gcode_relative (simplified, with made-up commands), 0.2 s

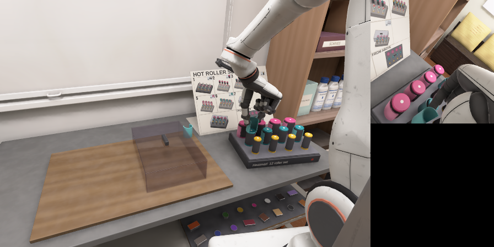R 595 -81 158, 0 1 -100, 32 -95 -1, 20, tips 21 38 176, 21 95 178, 10 64 89, -15 61 79, -31 59 72. Base. Camera -115 283 540, 87 -12 -47, -13 -99 2

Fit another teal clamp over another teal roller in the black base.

G91 G1 X-0.3 Y-0.2 Z-17.4 A0.0 B0.0 C0.0 S5.0
